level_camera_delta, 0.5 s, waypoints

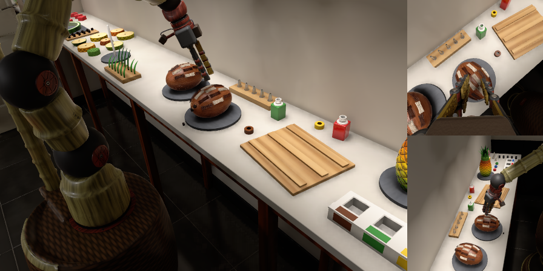R -43 477 1107, 33 95 -1, -3 0 -100, 30. Base. Camera 1510, -6 55 83, 99 11 0

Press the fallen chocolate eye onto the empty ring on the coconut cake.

R500500501500500500500 B487352635
